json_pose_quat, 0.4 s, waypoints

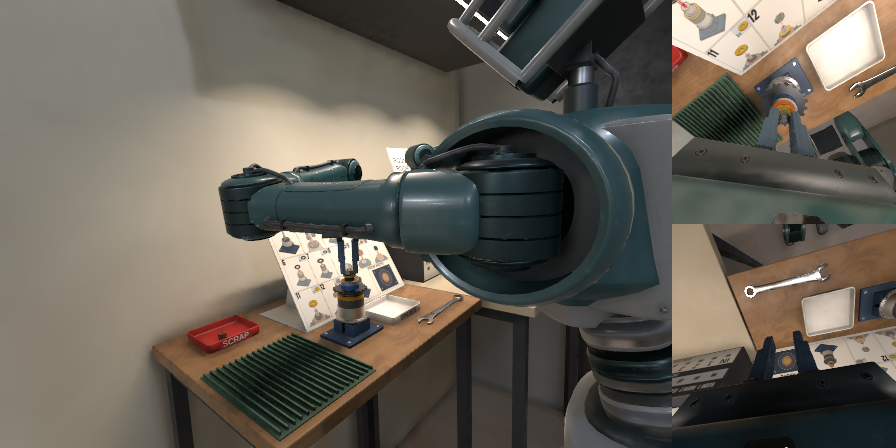R 408 -242 1070, 0 -1 -100, -1 100 -1, 26. L 443 16 1034, 0 0 -100, -71 -70 0, 16. Base. Camera -59 558 1227, 70 -71 -13, -72 -70 -6
{"right": {"position": [0.408, -0.242, 1.070], "rotation": [0.002, 0.007, -1.000, 0.005], "gripper": 0.026}, "left": {"position": [0.443, 0.016, 1.034], "rotation": [0.000, -0.922, 0.387, -0.001], "gripper": 0.016}, "base": [0.000, 0.000, 0.000]}

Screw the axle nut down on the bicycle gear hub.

{"right": {"rotation": [0.004, 0.012, -1.000, 0.006]}, "left": {"position": [0.442, 0.016, 1.034], "rotation": [0.000, -0.923, 0.386, -0.001], "gripper": 0.031}, "base": [-0.001, 0.000, 0.000]}
